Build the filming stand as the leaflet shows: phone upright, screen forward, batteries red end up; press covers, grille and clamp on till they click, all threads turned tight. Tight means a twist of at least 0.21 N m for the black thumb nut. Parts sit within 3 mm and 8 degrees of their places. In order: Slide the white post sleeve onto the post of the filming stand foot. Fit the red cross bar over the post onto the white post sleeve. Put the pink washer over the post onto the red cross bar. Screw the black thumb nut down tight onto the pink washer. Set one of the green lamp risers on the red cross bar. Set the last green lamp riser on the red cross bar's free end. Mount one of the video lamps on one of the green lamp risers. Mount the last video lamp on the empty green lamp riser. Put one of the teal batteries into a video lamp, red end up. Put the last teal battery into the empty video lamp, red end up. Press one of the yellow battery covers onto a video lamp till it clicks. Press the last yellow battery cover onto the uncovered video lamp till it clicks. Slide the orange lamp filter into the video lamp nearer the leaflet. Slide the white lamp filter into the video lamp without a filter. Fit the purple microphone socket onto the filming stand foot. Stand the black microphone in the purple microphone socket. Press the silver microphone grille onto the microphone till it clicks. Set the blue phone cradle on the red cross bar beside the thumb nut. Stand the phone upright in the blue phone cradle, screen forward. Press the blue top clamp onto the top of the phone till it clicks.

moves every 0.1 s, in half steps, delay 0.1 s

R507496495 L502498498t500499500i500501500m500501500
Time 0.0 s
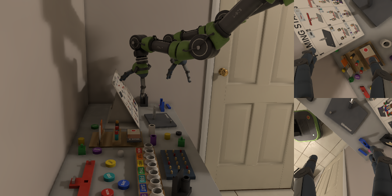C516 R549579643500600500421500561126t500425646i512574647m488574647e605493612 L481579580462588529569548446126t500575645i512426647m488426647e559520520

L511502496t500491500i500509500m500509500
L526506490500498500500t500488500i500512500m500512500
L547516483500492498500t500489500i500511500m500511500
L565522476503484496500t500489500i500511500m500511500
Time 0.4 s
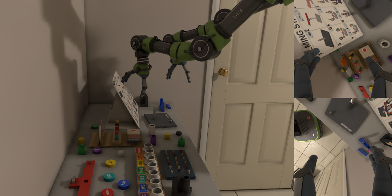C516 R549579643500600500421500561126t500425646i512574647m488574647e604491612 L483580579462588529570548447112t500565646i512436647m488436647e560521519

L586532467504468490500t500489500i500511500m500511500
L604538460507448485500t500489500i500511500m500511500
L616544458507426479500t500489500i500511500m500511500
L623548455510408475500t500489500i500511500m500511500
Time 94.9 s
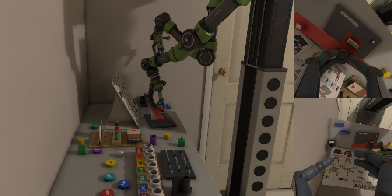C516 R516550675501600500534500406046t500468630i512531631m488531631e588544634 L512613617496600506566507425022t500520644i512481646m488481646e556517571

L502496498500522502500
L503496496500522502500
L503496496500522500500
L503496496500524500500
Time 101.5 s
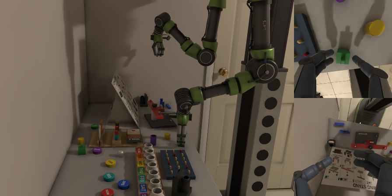C516 R516550675501600500534500406046t500468630i512531631m488531631e588544634 L543633541500600499518501598046t500532646i512469647m488469646e620543522

L502504498
hold
hold
hold
L502498500t500495500i500505500m500504501
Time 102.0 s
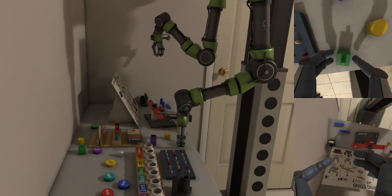C516 R516550675501600500534500406046t500468630i512531631m488531631e588544634 L543634541500600499518501598046t500532646i512469647m488469646e619543522

hold
Lt500494500i500506500m500505500
Lt500494500i500506500m500506500
Lt500494500i500506500m500506500
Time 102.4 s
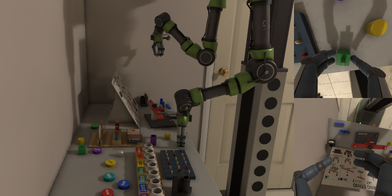C516 R516550675501600500534500406046t500468630i512531631m488531631e588544634 L543634541500600499518501598035t500526646i512475647m488473647e619543522

Lt500494500i500506500m500505500
Lt500499500i500501500m500506500
Lt500496499i500503499m500503499
Lt500489496i500508497m500507497
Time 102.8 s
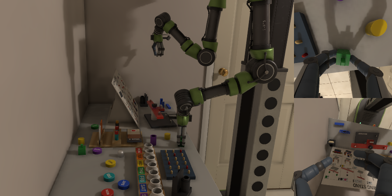C516 R516550675501600500534500406046t500468630i512531631m488531631e588544634 L543634541500600499518501598029t500524646i512477647m488478647e619543522

Lt500483494i500513496m500511496
L502494500t500482493i500513496m500512496
L502480500i500514496m500513496
L499460504t500484494
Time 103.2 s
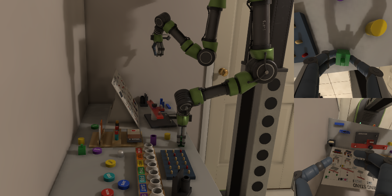C516 R516550675501600500534500406046t500468630i512531631m488531631e588544634 L543634541500600499518501598026t500521645i512478647m488478647e619543522

L494442513500498500500
L485428528500494500500i500514495
L476420549500488500500
L464418569500482500500
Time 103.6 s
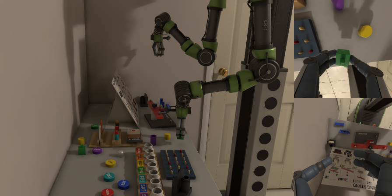C516 R516550675501600500534500406046t500468630i512531631m488531631e588544634 L542624544500600499516501599026t500521645i512478647m488478647e621542521

L453418590500478500500
L445424604500476500500
L441432614500474500500
L441444616500472500500
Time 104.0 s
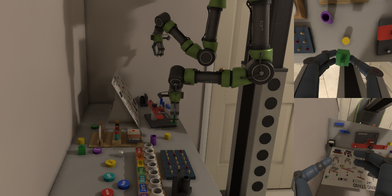C516 R516550675500600500534500406046t500468630i512531631m488531631e588544634 L533610560500600498502502600026t500521645i512478647m488478646e616543519

L443456614500472500500
L447470605500474502500
L455482590500478502500
L464496571500482500500
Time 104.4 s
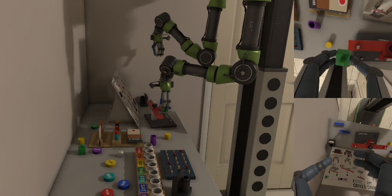C516 R516550675501600500534500406046t500468630i512531631m488531631e588544634 L523603580500600497486503599026t500521645i512478647m488478646e603544522

L476510549500488500500
L485518528500492500500
hold
L499504504
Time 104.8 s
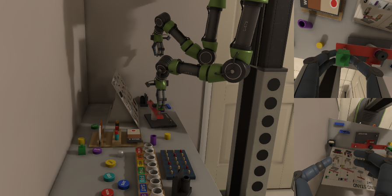C516 R516550675501600500534500406046t500468630i512531631m488531631e588544634 L518605588501600496479504598026t500521645i512478647m488478646e595544527

L502500500502500502500
hold
hold
hold
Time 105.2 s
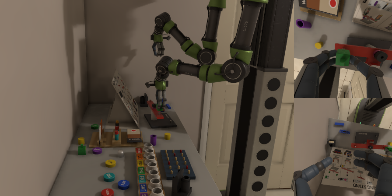C516 R516550675500600500534500406046t500468630i512531631m488531631e588544634 L518605589500600497478503598026t500521645i512478647m488478646e595544527

L500500498
L500502498500500498500
L500504498
L498506498
L500508498500500498500
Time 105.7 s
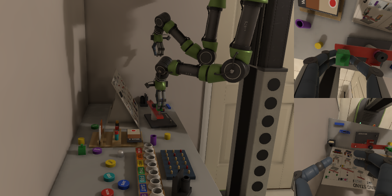C516 R516550675501600500534500406046t500468630i512531631m488531631e588544634 L518606589501600497479503598026t500521645i512478647m488478646e594544527

L500510498
L502510498
L502510498
L502510498
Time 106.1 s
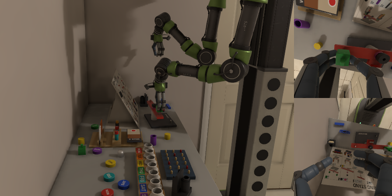C516 R516550675501600500534500406046t500468630i512531631m488531631e588544634 L518608589502600497478503598026t500521645i512478647m488478646e594544528

L502512498
L502512498
L502510498
L502510498
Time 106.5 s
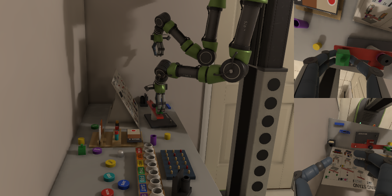C516 R516550675501600500534500406046t500468630i512531631m488531631e588544634 L518610589502600497479503598026t500521645i512478647m488478646e594544528

L502510498
L502510498
L502510500
L502510500
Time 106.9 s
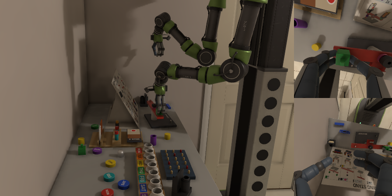C516 R516550675501600500534500406046t500468630i512531631m488531631e588544634 L518612589502600497478503598026t500521645i512478647m488478646e594544528

hold
hold
L500500498
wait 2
L504500499500496500500
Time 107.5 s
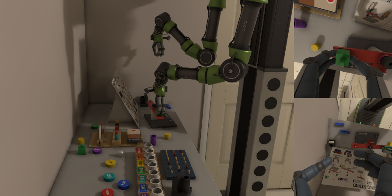C516 R516550675500600500534500406046t500468630i512531631m488531631e588544634 L518613589502600497479503598026t500521645i512478647m488478647e593544528

L506500499500494500500
L508500499500494500500
L510500500500494500500
L510500500500494500500
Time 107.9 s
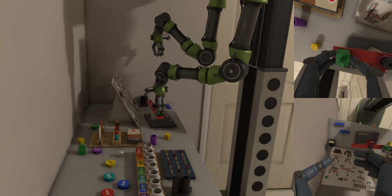C516 R516550675501600500534500406046t500468630i512531631m488531631e588544634 L518613589502600497476503597026t500521645i512478647m488478647e594544528

L512500502500494500500
hold
hold
L504500499502504498500
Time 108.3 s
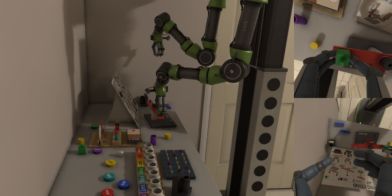C516 R516550675501600500534500406046t500468630i512531631m488531631e588544634 L519613589501600497473503596026t500521645i512478646m488478647e595544527

L498500498502508498500
hold
hold
L500500498
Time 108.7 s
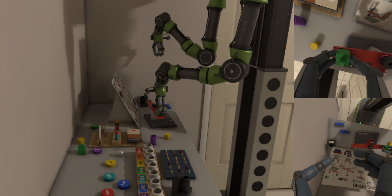C516 R516550675500600500534500406046t500468630i512531631m488531631e588544634 L518613589502600498476502597026t500521645i512478646m488478647e594544527

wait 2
Rt500498502i500501502m500502502
Rt500488510i500511509m500511509
Rt500473516i500526515m500526515
Rt500465513i500532513m500532513
